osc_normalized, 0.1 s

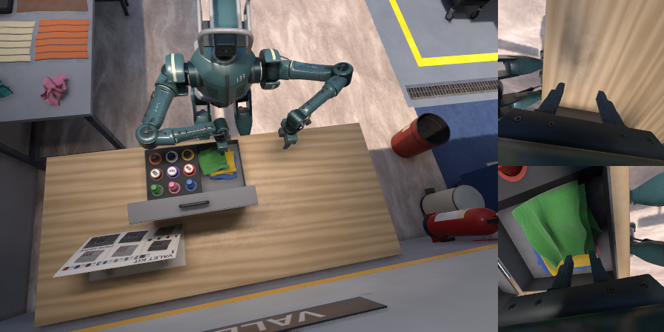R 336 -48 84, 14 0 -99, -99 -1 -14, 30. L 365 249 195, 2 -1 -100, 100 1 2, 60. Base. Camera 815 -105 1287, -30 14 -94, 15 98 10

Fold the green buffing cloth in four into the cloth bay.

[-0.003, -0.004, -0.019, 0.000, 0.000, 0.000, 0.45, 0.000, 0.000, 0.000, 0.000, 0.000, 0.000, -0.10, 0.000, 0.000, 0.000]
